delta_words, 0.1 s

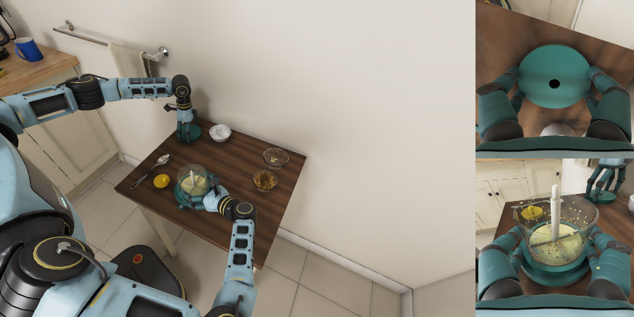R -117 638 425, -71 30 63, 66 0 75, 89, tips 19 -51 131, 19 54 132, -19 58 131, -19 -57 132. L -193 663 735, 0 100 0, 21 0 98, 94, tips 20 54 131, 19 -56 131, -19 -54 132, -19 54 132. Base. Camera 679, 3 75 66, 100 -3 0

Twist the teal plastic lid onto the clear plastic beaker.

R away 1 tipaway 0 close 14t500542494i500434483m500431484r500567484 L right 0 close 15t498457495i500567485m500564484r500435484 B500500500
